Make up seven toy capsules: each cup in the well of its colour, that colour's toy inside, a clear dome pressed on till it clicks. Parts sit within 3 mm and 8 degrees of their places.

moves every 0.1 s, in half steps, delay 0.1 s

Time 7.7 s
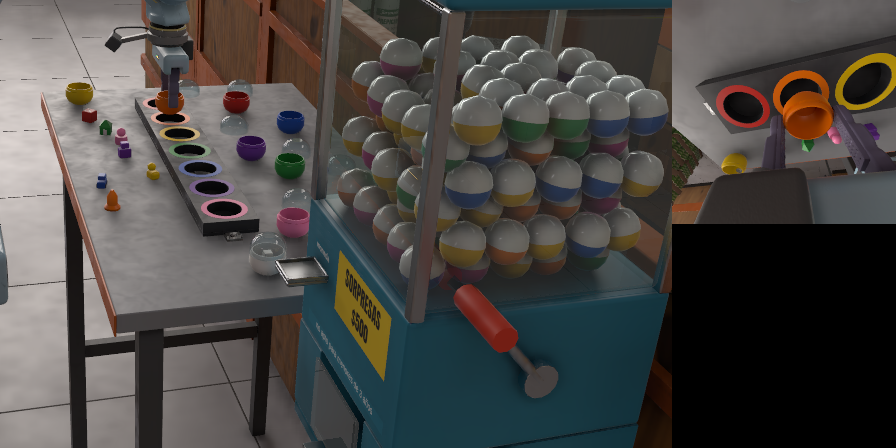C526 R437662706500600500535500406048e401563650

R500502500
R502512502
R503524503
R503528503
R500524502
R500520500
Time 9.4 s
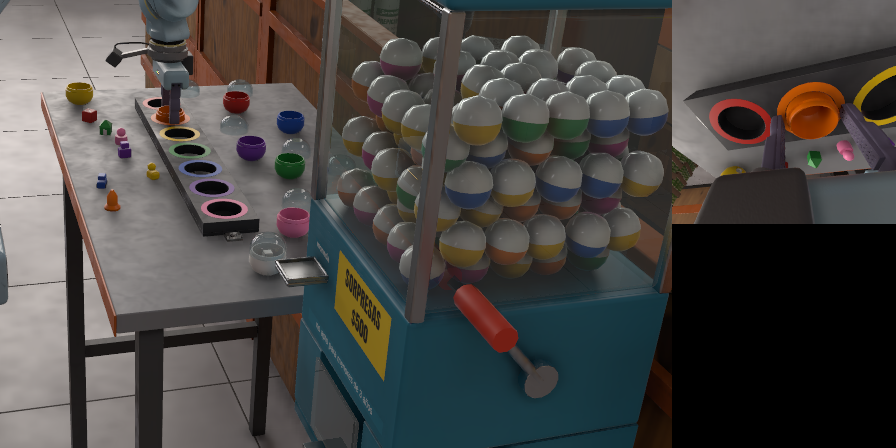C526 R437669707500600500535500406056e403568653

R500474502
R495464505
R484464510
R458474524
R434490537500500500503
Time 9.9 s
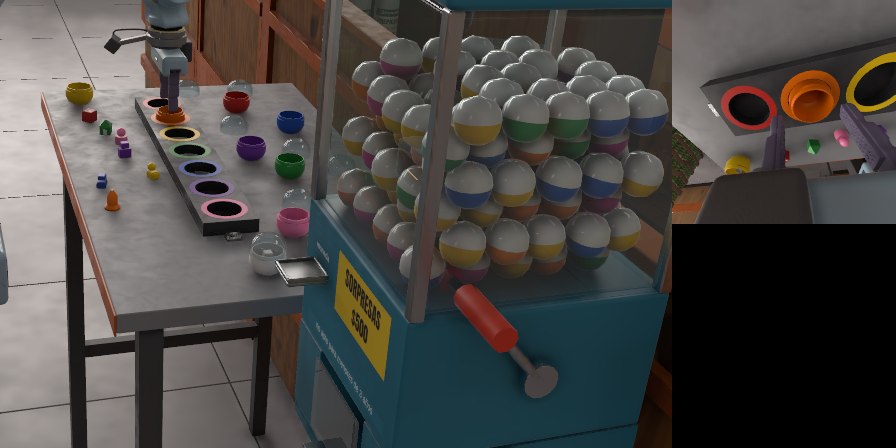C526 R435662709500600500535500406056e399564652

R413500550
R402502557
R397500562
R397502560
R409504553
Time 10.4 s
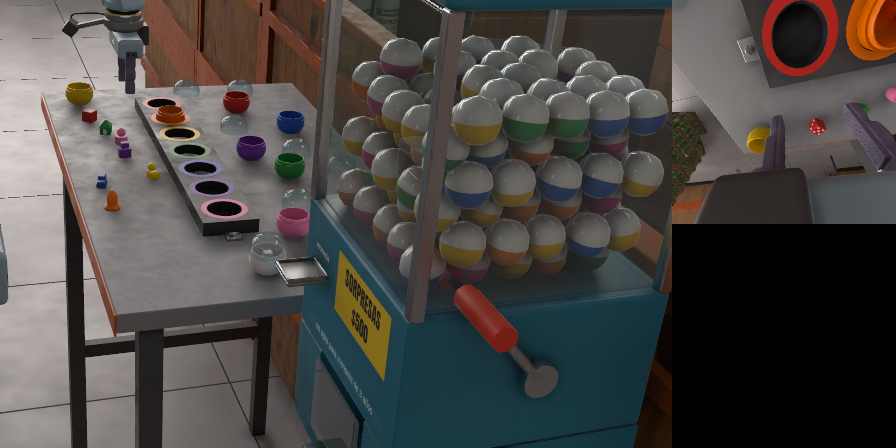C526 R410661723500600500535500406059e384568659

R424506544
R449508528
R474506514
R493502506
hold
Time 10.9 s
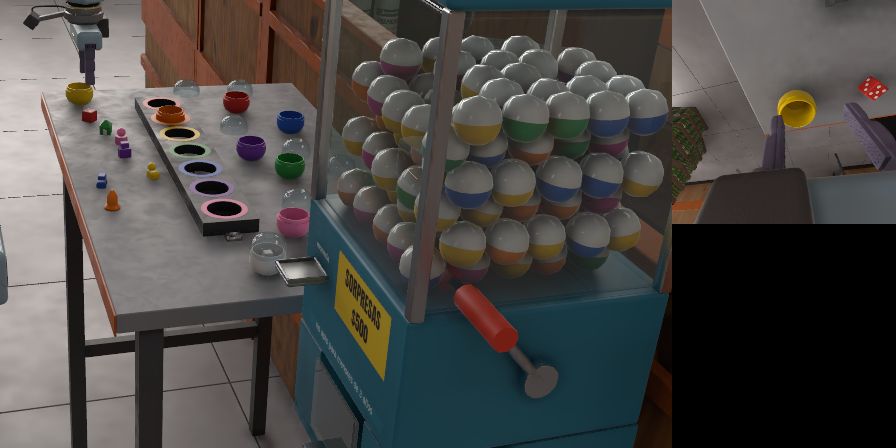C526 R395663732500600500535500406059e378572662

hold
hold
R495504503
R491506504
R487506505
